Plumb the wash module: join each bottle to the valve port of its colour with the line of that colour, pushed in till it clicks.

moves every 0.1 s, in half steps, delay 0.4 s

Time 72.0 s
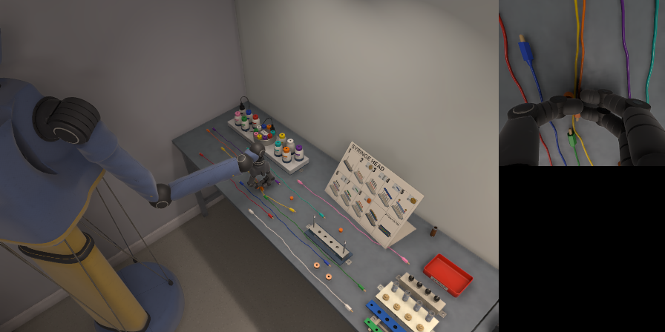C544 R478847563500600500591500541000t500491654i515507660m485509660e360802517

R496510499t500502500i500492496m500492496
Rt500509495i500486492m500486492
Rt500513492i500483489m500485490
Rt500511494i500487492m500489493
Rt500509496i500489494m500491495
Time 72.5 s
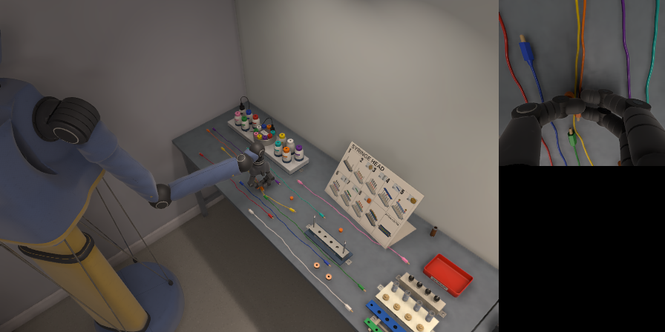C544 R478847563500600500591500541000t500493654i515506660m485507659e360802517

Rt500507498i500491496m500493497
Rt500505499i500493497m500494498
Rt500503500i500494498m500496499
Rt500501501i500496499m500497499
Rt500499502i500498500m500499500
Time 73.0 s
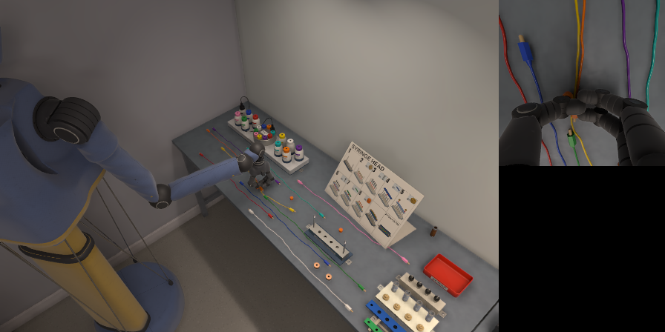C544 R478847564500600500591500541000t500495653i515502658m485503657e360802517

Rt500498503i500499500m500500501
Rt500497502
Rt500497503i500502500m500501500
Rt500499503i500501500m500499500
Rt500500502i500500499
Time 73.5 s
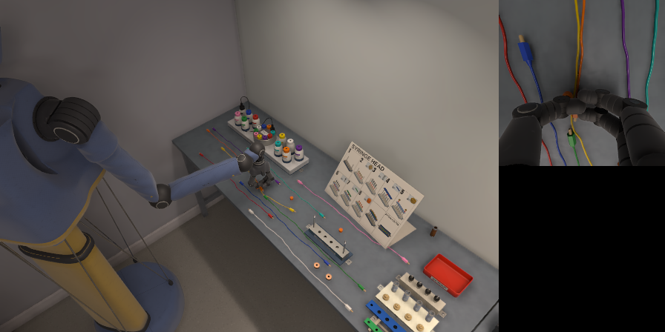C544 R478847564500600500591500541000t500495654i515503659m485504658e360802517

R498496498500500500500t500501501i500499499m500498499
Ri500498499
hold
R498498498t500501500i500497498m500497498
Rt500502500
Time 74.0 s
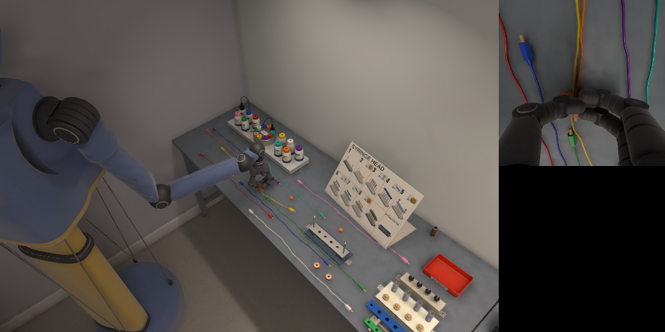C544 R478847563499600500591501541000t500494655i515505659m485505659e360802517

R498496498m500496498
hold
R498496498m500497498
Rt500503498i500493497m500495497
Rt500501499i500497498m500497498
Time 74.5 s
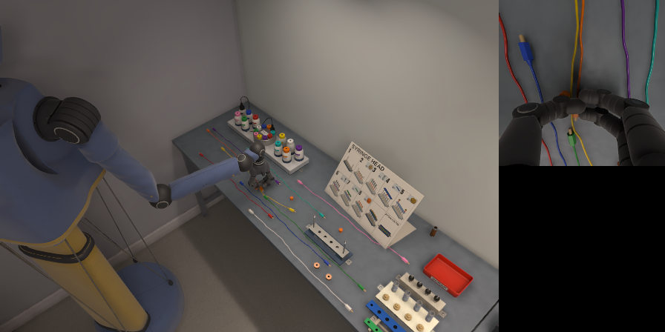C544 R478847563499600500591501541000t500494655i515505659m485505659e360802517

R496502499t500497501i500503499m500502499
R496508499t500489502i500512500m500511500
R496508499502500498500t500483504i500517501m500516501
Rt500483505i500514502m500514502
Rt500486505i500507501m500508501
R495508497t500488506m500503501
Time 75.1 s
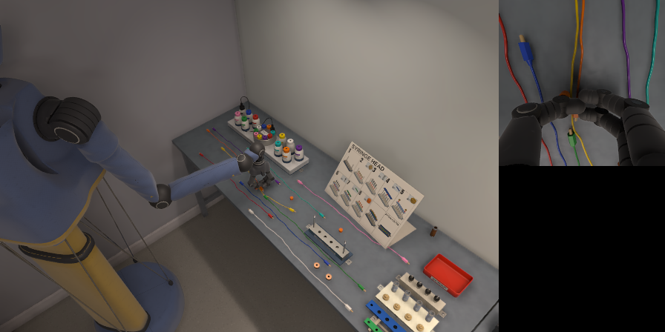C544 R478847564500600500591500541000t500490654i515511659m485510659e360802517

Rt500490507
Rt500491508
R495508497t500492508i500499500m500499500
Rt500493508
hold
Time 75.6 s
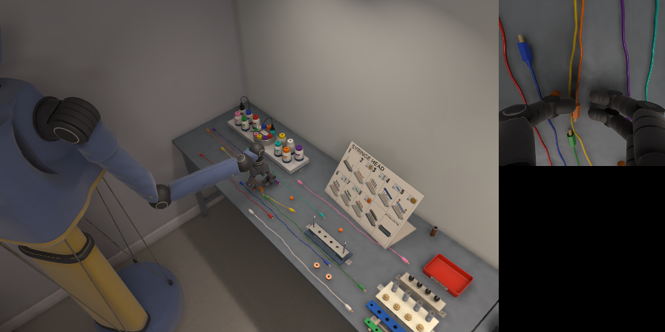C544 R478847564500600500591500541019t500479655i515521660m485521660e359802516

R496508499t500498504
R496502499t500499502
R496494499502500498500t500500501
R494480499t500501500
R494464499t500503499
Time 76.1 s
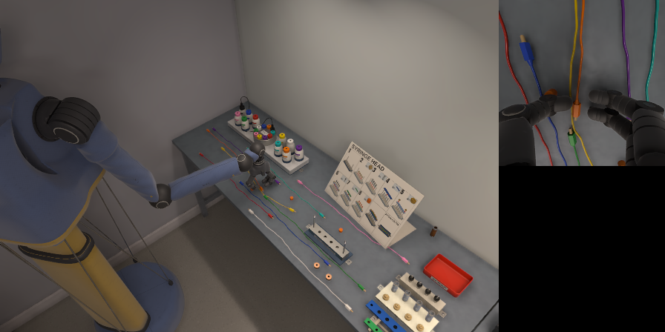C544 R478847563499600500591501541024t500474662i515520660m485520660e360801517

R494458501t500504497
R494466501t500504497
R496476501
R496484501t500501499
hold
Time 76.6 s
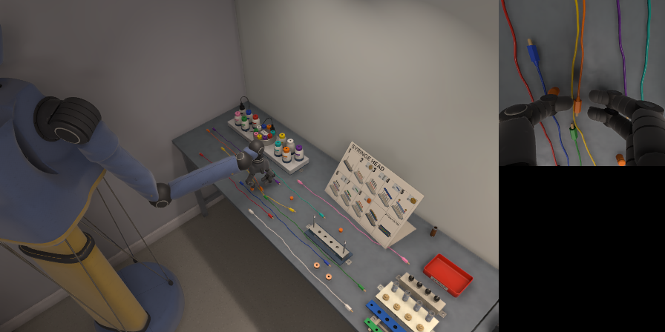C544 R477841564500600500591500541021t500476661i515520660m485520660e359801519

hold
hold
hold
hold
R496512493498502500500
R494530489498504500500
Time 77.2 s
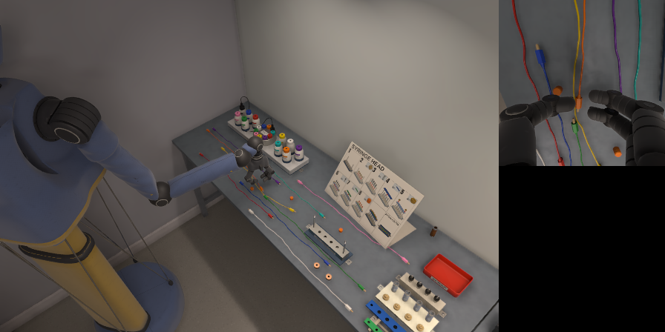C544 R477838564500600500591500541019t500478659i515520660m485520660e359801520

R494538491500504500500
R495536497
R498526498
R498516498
R496508499
R496508499t500505501i500495500m500495500
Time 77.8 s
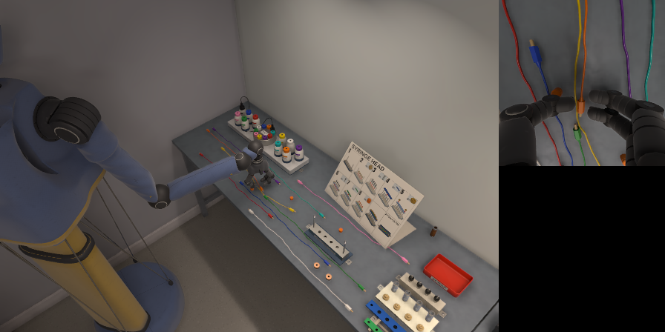C544 R476847563499600499592501539019t500479659i515520660m485520660e358802516

Rt500504501
Rt500504501i500495500m500495500
Rt500504500i500495500m500495500
Rt500504500i500495500m500495500
Ri500495500m500495500
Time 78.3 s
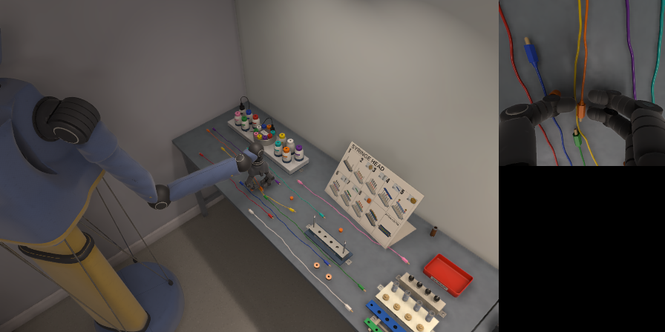C544 R476847563498600499592502539013t500481658i515516660m485517660e359802516

Rt500505500i500495500m500495500
Rt500505500i500496500m500495500
Rt500503498i500499499m500497498
hold
hold
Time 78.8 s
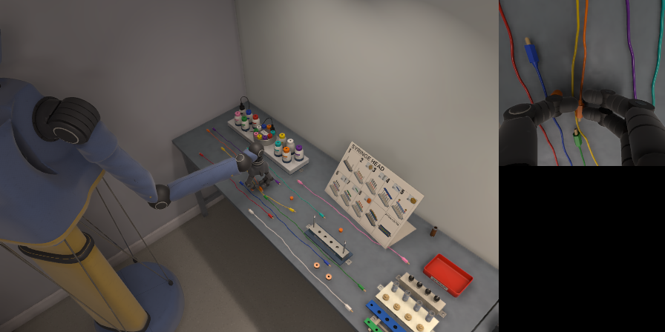C544 R476847563498600499592502539004t500483659i515509660m485511661e359802516

hold
hold
hold
hold
hold
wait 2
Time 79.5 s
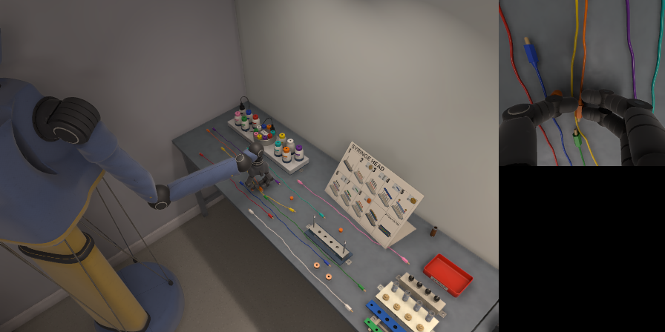C544 R476847563499600499592502539004t500483658i515508659m485511660e359802516

R498496498500500500500
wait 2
Rt500503500i500499500m500497499
hold
R498496498
Rm500496498
hold
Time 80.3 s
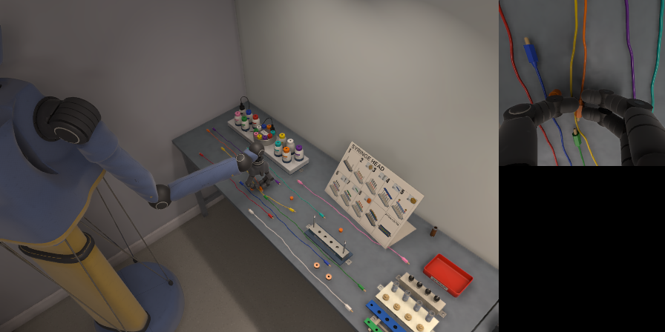C544 R476847563498600499592502539003t500484657i515508659m485510660e359802516

hold
Rm500497499
R498502498t500501500m500499500
R496508499502500498500t500499500i500501500m500501500
R496508499t500498500i500502500m500502500
Rt500497500i500504500m500503500
Rt500495500i500505500m500504500
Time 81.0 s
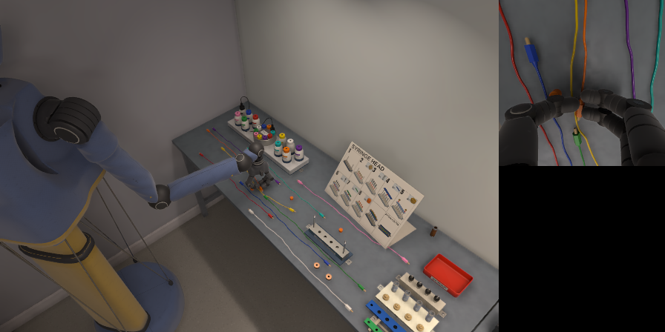C544 R476847563499600499592502539001t500485658i515507659m485510660e359802516

Rt500491502i500510501m500508500
Rt500491502i500509501m500506500
Rt500493502
Rt500495501
hold
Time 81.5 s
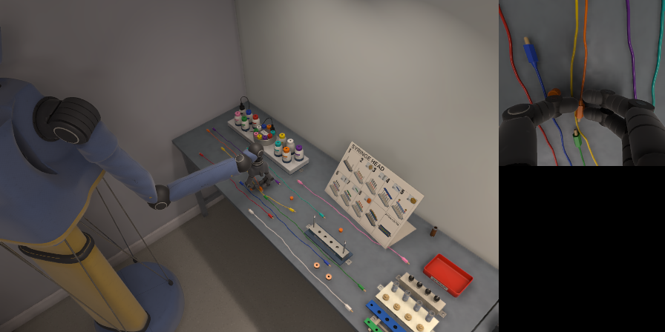C544 R476847563499600499592502539012t500480657i515513659m485516660e358802516

Rt500499501
Rt500501501
Rt500503500
R498494498t500503499
R498488498t500505499
